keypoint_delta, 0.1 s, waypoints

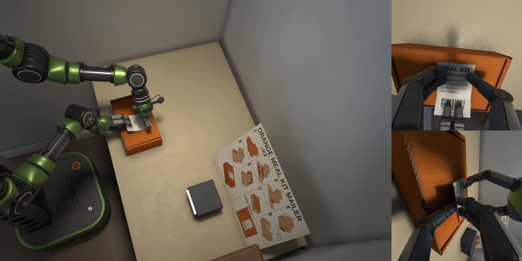R -168 1223 549, 80 52 31, 48 -86 18, 0, tips 0 -6 144, 12 5 146, -12 6 146. L -96 1228 578, -1 100 2, 37 2 -93, 34, tips 0 26 145, 12 -25 147, -12 -25 146. Base. Camera 2106, 9 91 40, 100 -10 0

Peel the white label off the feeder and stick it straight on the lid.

R499500500500503499504495501t500514493i500489494m500489495 L499511500503499497500499505t500499500i500500500m500500500 B500500500
